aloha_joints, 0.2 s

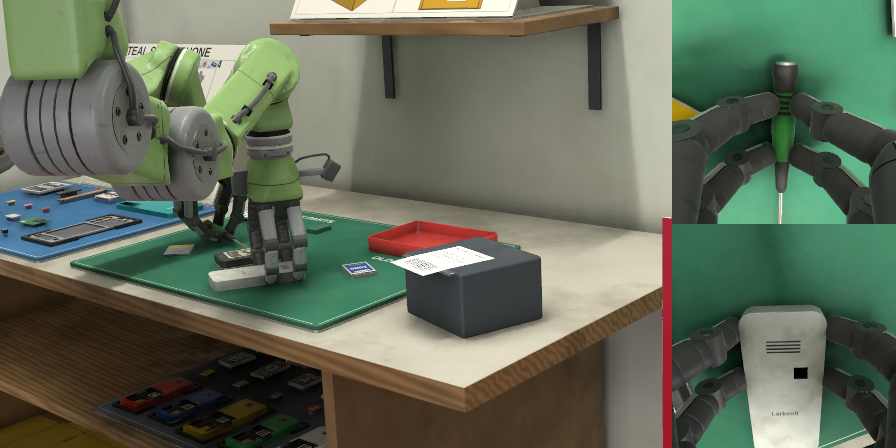R joints -27 -3 60 48 131 133 -81, 484 11 843, -1 0 -100, -51 -86 1, 46, tips 18 -31 146, 18 31 146, -18 31 146, -18 -31 146. L joints 1 -21 76 47 142 102 -47, 563 230 853, 30 11 -95, 93 -25 27, 5, tips 18 10 146, 18 -11 146, -18 -11 146, -18 10 145. Torso joints 698. Base. Camera -464 -1050 1245, 69 69 -24, 69 -72 -7
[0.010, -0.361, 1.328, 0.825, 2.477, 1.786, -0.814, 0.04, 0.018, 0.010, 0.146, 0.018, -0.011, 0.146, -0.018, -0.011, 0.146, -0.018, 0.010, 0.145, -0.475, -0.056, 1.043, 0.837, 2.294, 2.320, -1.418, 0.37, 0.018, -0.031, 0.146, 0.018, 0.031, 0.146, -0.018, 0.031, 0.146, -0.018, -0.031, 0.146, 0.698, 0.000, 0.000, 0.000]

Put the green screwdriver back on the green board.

[0.012, -0.361, 1.327, 0.826, 2.479, 1.783, -0.813, 0.00, 0.018, -0.004, 0.138, 0.018, 0.009, 0.136, -0.018, 0.008, 0.137, -0.018, -0.010, 0.135, -0.475, -0.055, 1.042, 0.836, 2.294, 2.319, -1.417, 0.38, 0.018, -0.033, 0.146, 0.018, 0.032, 0.146, -0.018, 0.032, 0.146, -0.018, -0.033, 0.146, 0.698, 0.000, 0.000, 0.000]
